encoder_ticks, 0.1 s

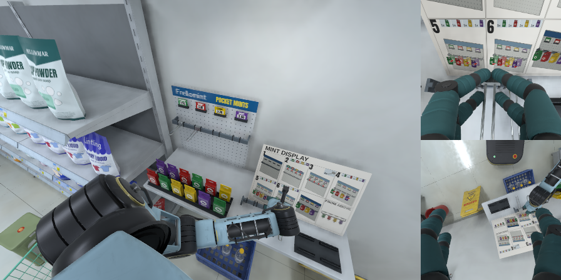R joints -14 146 46 101 -33 94 134, 375 -171 592, 0 0 -100, 0 100 0, 112, tips 19 -66 131, 19 66 131, -19 66 131, -19 -66 131. L joints 15 3 -38 87 -24 -75 150, 544 97 126, 62 23 -75, 34 -94 0, 0, tips 19 9 131, 19 -8 131, -19 -17 133, -19 13 131. Torso joints 852. Base. Head 45 40. Camera 113 59 762, 54 54 -64, 71 -71 0
1894,3714,2575,3197,1675,3115,3578,112,19,-66,131,19,66,131,-19,66,131,-19,-66,131,2215,2079,1614,3041,1769,1190,3759,0,19,9,131,19,-8,131,-19,-17,133,-19,13,131,852,0,0,2048,2561,2502

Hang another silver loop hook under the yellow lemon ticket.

1894,3714,2575,3198,1675,3114,3578,112,19,-66,131,19,66,131,-19,66,131,-19,-66,131,2208,2092,1619,3065,1776,1183,3751,0,19,8,131,19,-8,131,-19,-8,130,-19,3,127,852,0,0,2048,2559,2503
